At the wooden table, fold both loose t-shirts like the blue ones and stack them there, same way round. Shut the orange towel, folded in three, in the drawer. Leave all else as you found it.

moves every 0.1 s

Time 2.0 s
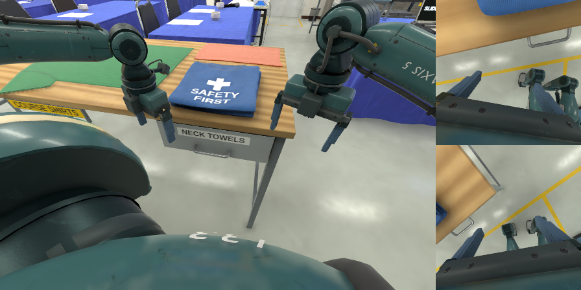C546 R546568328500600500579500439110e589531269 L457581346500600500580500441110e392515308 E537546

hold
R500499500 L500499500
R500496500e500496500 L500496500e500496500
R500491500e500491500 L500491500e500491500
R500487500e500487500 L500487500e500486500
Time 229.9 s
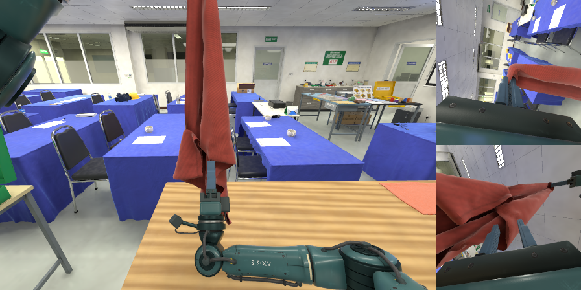C524 R494556359499433574501426433039e568583301 L488452376499518598500598482004e442495294 E500524

R499476526
R500485516
hold
hold
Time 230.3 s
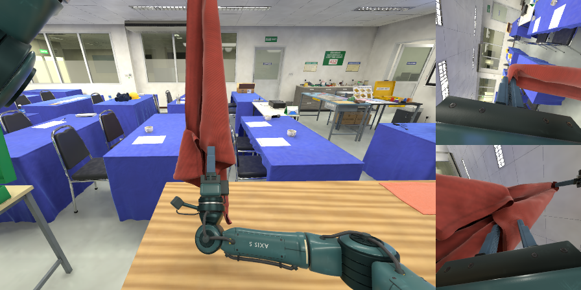C524 R494551365499433574502426433039e567580303 L488452376499518598500598482004e442495294 E500524

hold
hold
hold
hold
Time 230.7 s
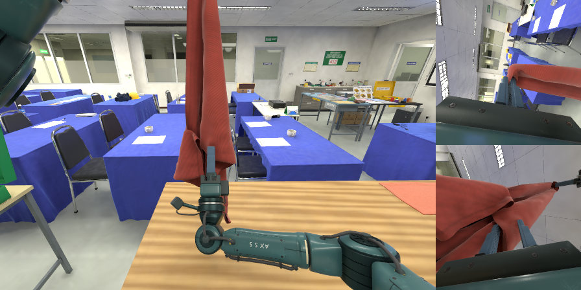C524 R494551365499433574502426433039e567580303 L488452376499518598500598482004e442495294 E500524

hold
hold
hold
hold
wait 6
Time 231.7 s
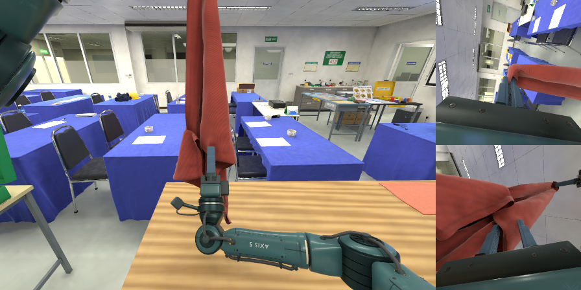C524 R494551365499433574502426433039e567580303 L488452376499518598500598482004e442495294 E500524

R500499501500501500500
R500499502
R500499502
R500498502
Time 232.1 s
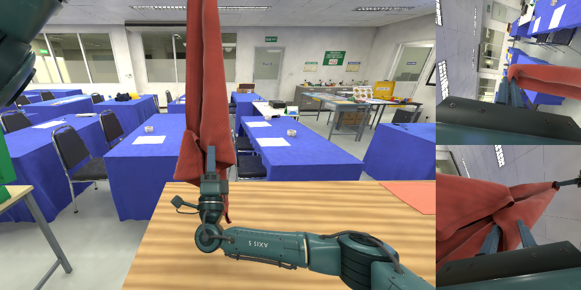C524 R494551365499433574501426433039e567579303 L488452376499518598500598482004e442495294 E500524

R500498502
R500499501500500500497
R499499501
R499499501
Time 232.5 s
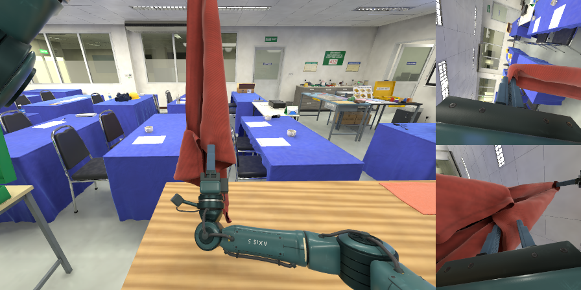C524 R494550366499433574501426433036e566579303 L488452376499518598500598482004e442495294 E500524

R500499501
hold
R500500501
R500500501500500500490
R500499500500500500490
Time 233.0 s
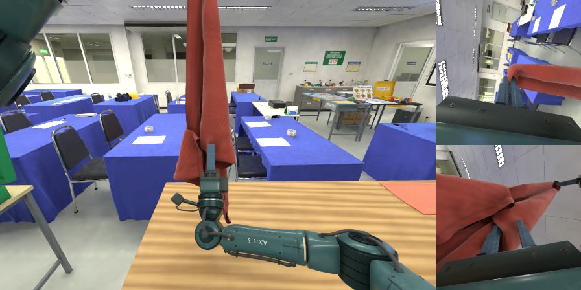C524 R494550367499433574501426433036e566579303 L488452376499518598500598482004e442495294 E500524

R500499500499501499490
R500500500499501499490
R500500500500500500490
R500500500500500501490
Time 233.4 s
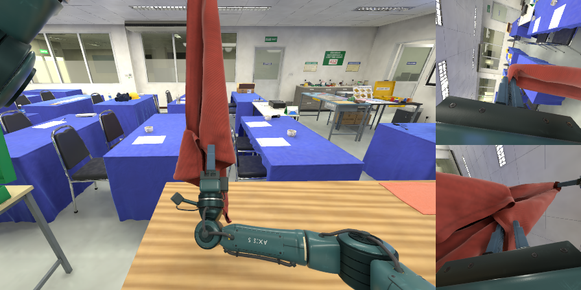C524 R494550367499433575500425433017e566579303 L488452376499518598500598482004e442495294 E500524

R500500500500500500492
R500500500500500500492
R500500500500500500492
hold
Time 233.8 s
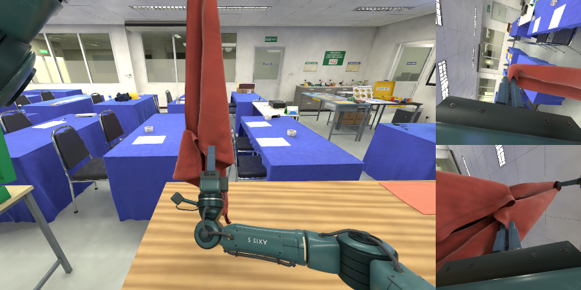C524 R494550367500433575500425433005e566579303 L488452376499518598500598482004e442495294 E500524

R500500500500500500495
hold
hold
hold
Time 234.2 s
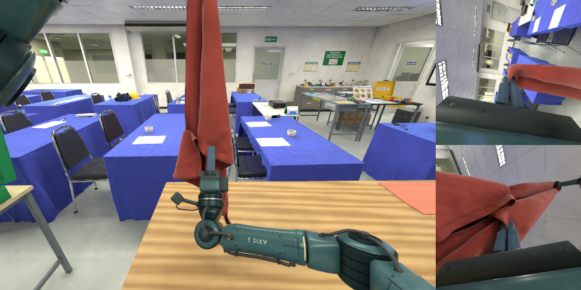C524 R494550367500433575500425433003e566579303 L488452376499518598500598482004e442495294 E500524

hold
R501497488e506498500
R503494476500499500500e510499499
R504493472e511501498
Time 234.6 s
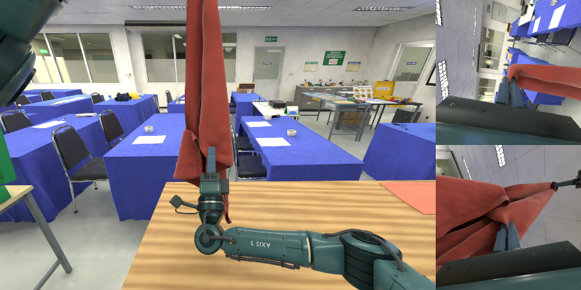C524 R494549363499434575501425434003e569579303 L488452376499518598500598482004e442495294 E500524

R504493473
R504493474
R503493474
R503492473
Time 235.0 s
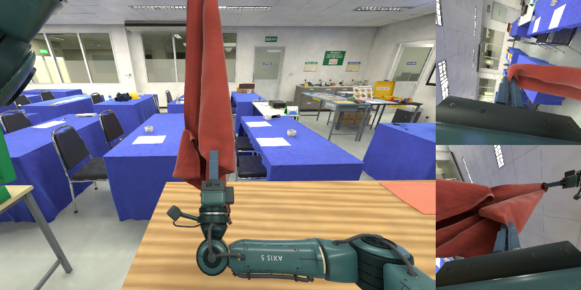C524 R496545350499434575501425434003e572580302 L488452376499518598500598482004e443495294 E500524

R503493475
R502496485e503498500
R501498495
hold
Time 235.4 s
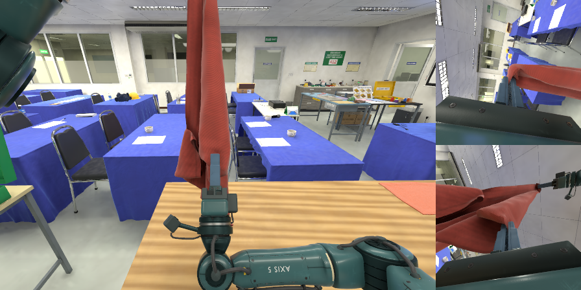C524 R497544343499433574501426433003e573580302 L488452376499518598500598482004e442495294 E500524

hold
hold
hold
hold
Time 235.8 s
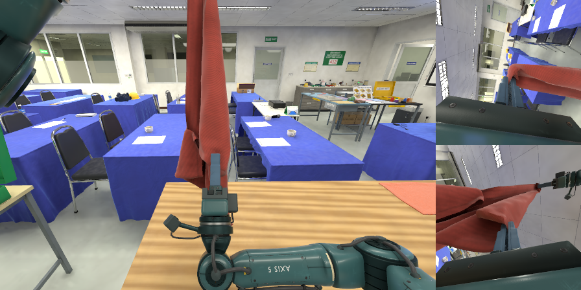C524 R497543343499433574501426433003e573580302 L488453376499518598500598482004e442495294 E500524

hold
hold
hold
hold
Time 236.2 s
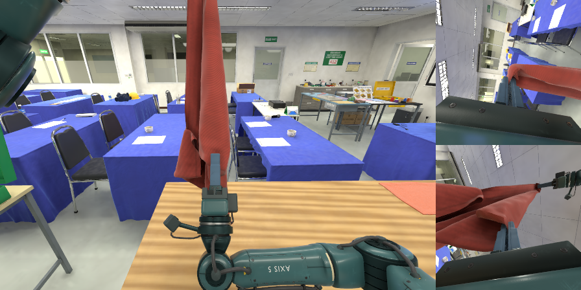C524 R497543343499433574501426433003e573580302 L488452376499518598500598482004e442495294 E500524

hold
hold
hold
hold
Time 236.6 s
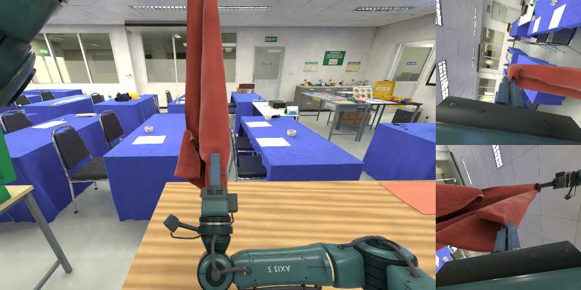C524 R497543343499433574501426433003e573580302 L488452376499518598500598482004e442495294 E500524

hold
hold
hold
hold
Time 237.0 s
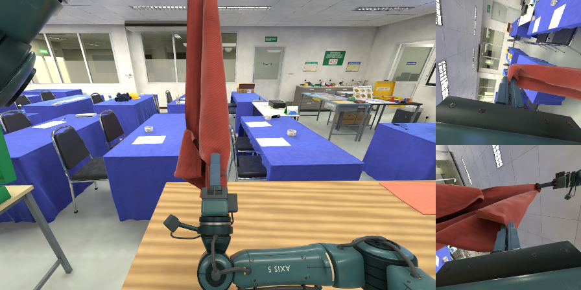C524 R497543343499433574501426433003e573580302 L488452376499518598500598482004e442495294 E500524

hold
hold
hold
hold
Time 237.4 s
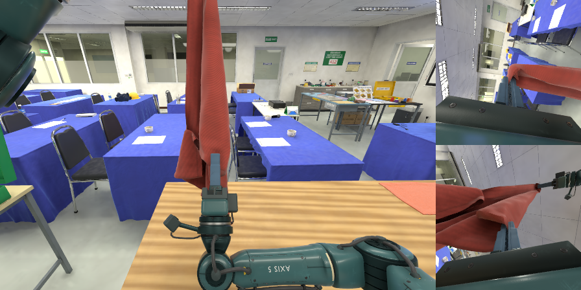C524 R497543343499433574501426433003e573580302 L488452376499518598500598482004e442495294 E500524

hold
hold
hold
hold
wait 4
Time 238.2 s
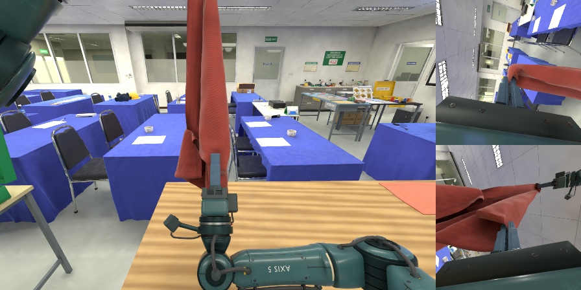C524 R497543343499433574501426433003e573580302 L488452376499518598500598482004e442495294 E500524

hold
hold
hold
R505498499497495504500 L496502503501502500500
R511496499493490507500 L491504507500504500500
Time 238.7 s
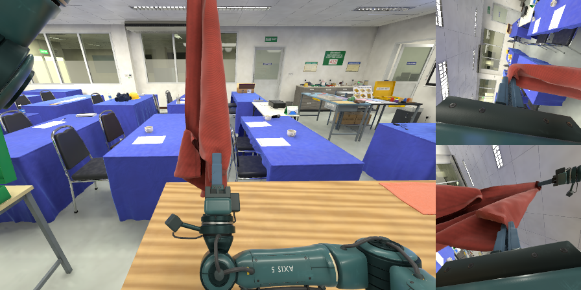C524 R498543343498436577507424436003e574580301 L486453377500518598499598482004e441496295 E500524

R513494499491488508500 L488505509499506500500
R513493500491488509500 L489506508499506500500
R513493499491489509500 L490506508500506500500
R513492499491489509500 L490506508500506500500
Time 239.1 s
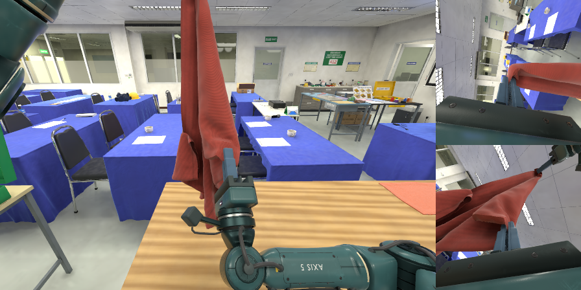C524 R504540342491446584528418450003e583579299 L482456381509519598498598481004e435500297 E500524

R512491499491489509500 L490506507500505500500
R512491499492489509500 L490507507499505500500
R512491499492488509500e521490493 L490507507499506500500
R511490499491488508500 L491507507500506500500
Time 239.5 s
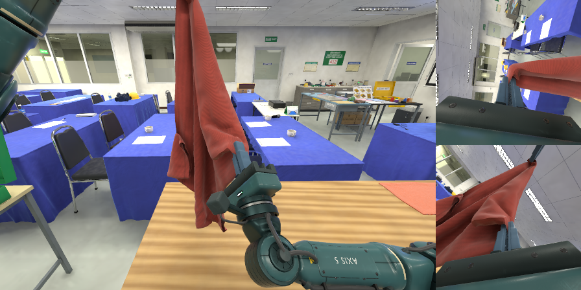C524 R510536342482456588546417468003e592576296 L477459384517521596496598479004e430503299 E500524

R511489499491489508500 L491507507500506500500
R511489499491489509500 L491507507499506500500
R510488499491489509500 L490508507499505500500
R510488499491488508500 L491508507500505500500
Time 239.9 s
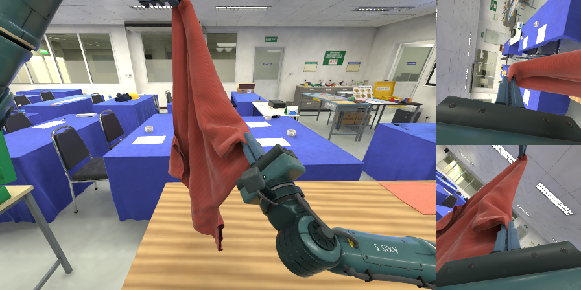C524 R514531342472465589560421488003e601572292 L473463387525522594494597479004e425507300 E500524

R509488499492488508500 L491508506500506500500
R509488499492489509500 L491508506500506500500e490506501
R509487499491489509500 L491508506499505500500e491505500
R509487499490489508500 L491509506499505500500
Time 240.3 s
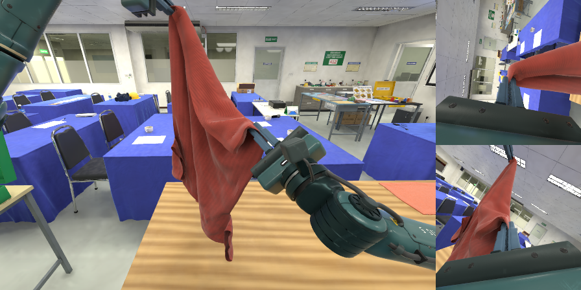C524 R518526341462472588569428507003e610566287 L470466389532523592492597478004e421510301 E500524

R509487499488491507500 L492509506500506500500
R509486499486494506500 L492509506500506500500
R508485499485495505500e512473494 L492509505500506500500
R508485499485494504500e512471491 L492509505500506500500
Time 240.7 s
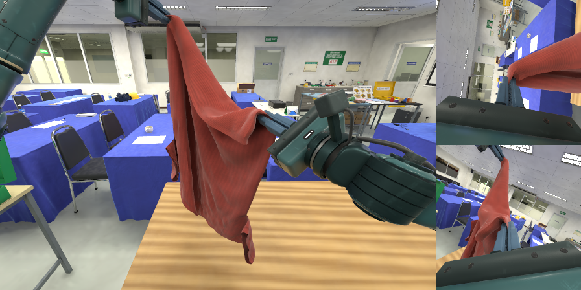C524 R522520341454485587574439528003e617556283 L466470392540524588490597478004e418514301 E500524

R508484499485494505500 L492510505500506501500
R508483499485495505500 L493511505500506501500
R507483499485494505500 L493511505500505500500
R507482499484494505500 L493512505500505500500
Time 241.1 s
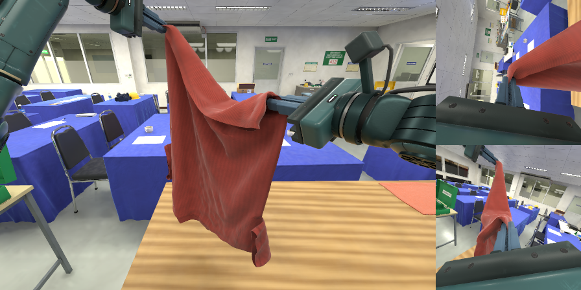C524 R526511340446503584574455550003e620546279 L463476394548525584488597478004e416518302 E500524

R507481499484494505500 L493511505500506500500
R506480498485495505500 L493512505500506500500
R506479498485495505500 L493512505500506501500
R505479499485494505500 L493512504500506501500
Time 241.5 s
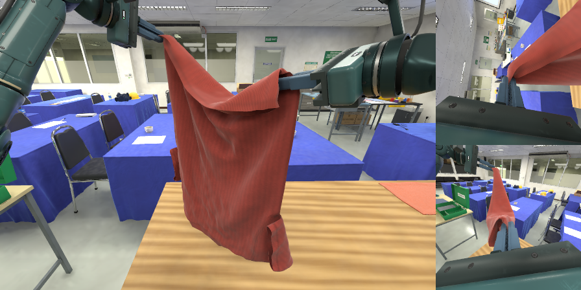C524 R528503340439515578573472562003e620539279 L460481396554526580485597479004e415521303 E500524

R505478499485494505500 L494512504499506500500
R506477498485494505500 L494513504499505500500
R505476498485494505500 L494514504500505501500
R504478498486495505500 L494513504500505500500
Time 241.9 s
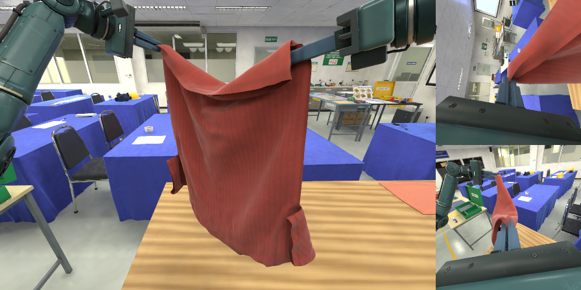C524 R531491339430528565567495574003e616533283 L457488398561527574483596479004e414524304 E500524

R502486499491497503500 L496507502500504500500
hold
hold
hold
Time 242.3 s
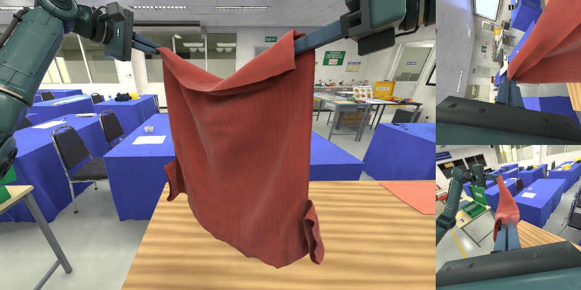C524 R531489339428530563566500575003e614531285 L456489399563527573482596480004e414525304 E500524

hold
hold
L500500500
hold
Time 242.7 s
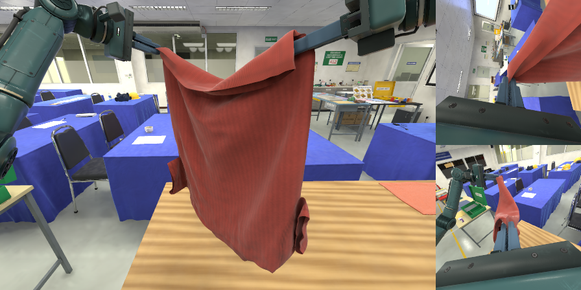C524 R531489339428530563566500575003e614531285 L456489399563527573482596480004e414525304 E500524

hold
hold
hold
hold
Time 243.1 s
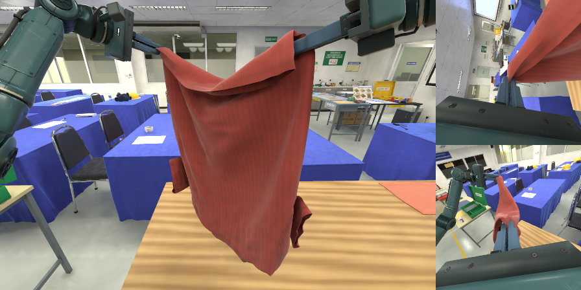C524 R531489339428530563566500575003e614531285 L456489399563527573482596480004e414525304 E500524

hold
hold
hold
hold
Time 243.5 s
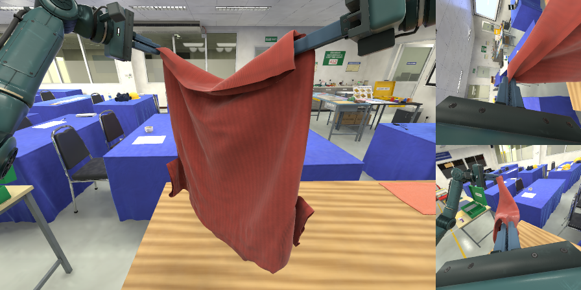C524 R531489339428530563566500575003e614531285 L456489399563527573482596479004e414525304 E500524

hold
hold
hold
hold
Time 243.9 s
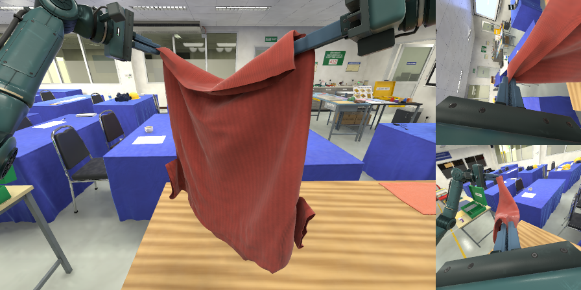C524 R531489339428530563566500575003e614531285 L456489399563527573482596479004e414525304 E500524

hold
hold
hold
hold
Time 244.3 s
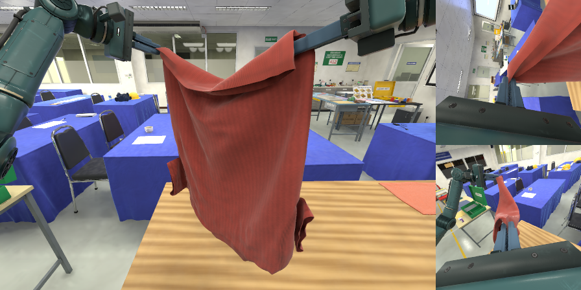C524 R531489339428530563566500575003e614531285 L456489399563527573482596480004e414525304 E500524

hold
hold
hold
hold
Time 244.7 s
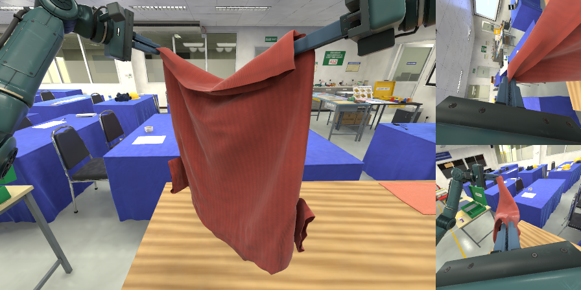C524 R531489339428530563566500575003e614531285 L456489399563527573482596480004e414525304 E500524

hold
hold
hold
hold
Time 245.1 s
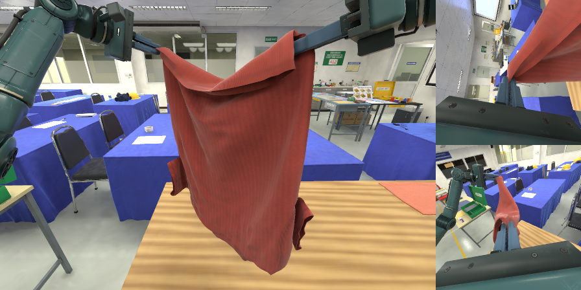C524 R531489339428530563566500575003e614531285 L456489399563527573482596480004e414525304 E500524

hold
hold
hold
hold
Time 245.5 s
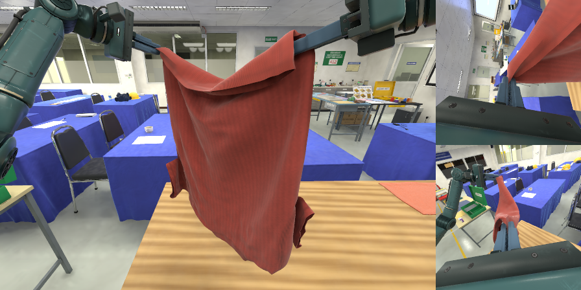C524 R531489339428530563566500575003e614531285 L456489399563527573482596479004e414525304 E500524

hold
hold
hold
hold
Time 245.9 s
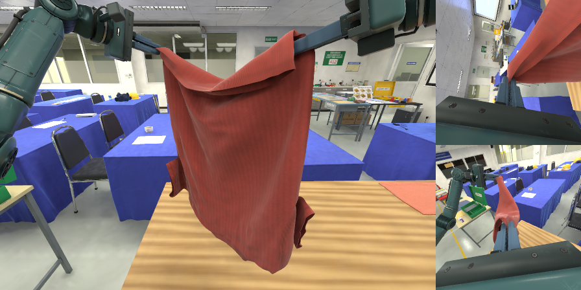C524 R531489339428530563566500575003e614531285 L456489399563527573482596480004e414525304 E500524

hold
hold
hold
hold
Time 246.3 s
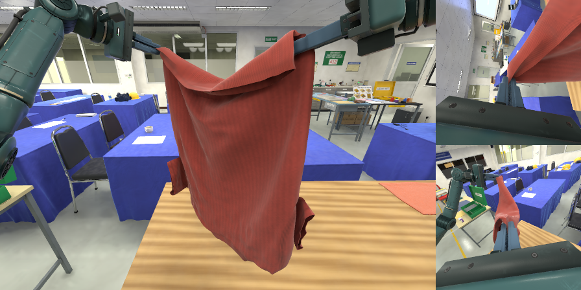C524 R531489339428530563566500575003e614531285 L456489399563527573482596480004e414525304 E500524

hold
hold
hold
hold
hold
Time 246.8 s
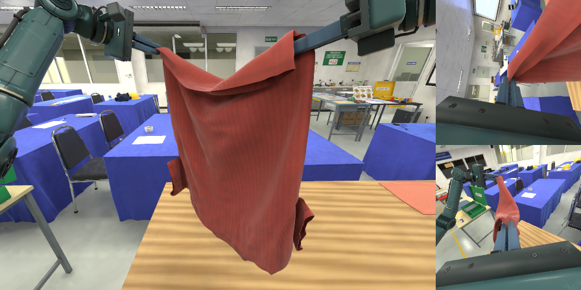C524 R531489339428530563566500575003e614531285 L456489399563527573482596479004e414525304 E500524

hold
hold
hold
hold
hold
